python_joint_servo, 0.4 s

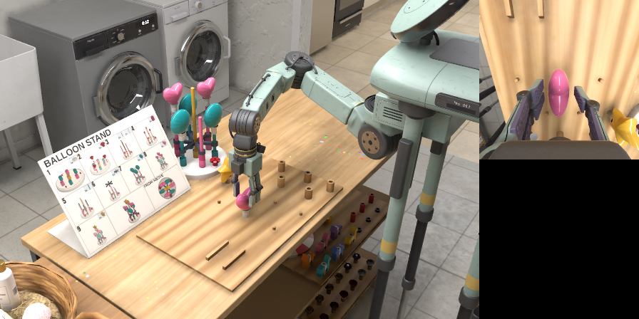R joints 16 105 -85 121 106 -87 16, 502 296 90, 0 0 -100, 100 0 0, 54. Torso joints 612. Base. Camera -307 1350 1068, 52 -66 -54, -79 -62 -1
arm.servo_j([0.271, 1.835, -1.477, 2.118, 1.846, -1.513, 0.279])
arm.gripper.move(0.054)
torso.move(0.612)
base.move(0.000, 0.000, 0.000)

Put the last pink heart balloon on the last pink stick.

arm.servo_j([0.269, 1.819, -1.526, 2.134, 1.804, -1.475, 0.288])
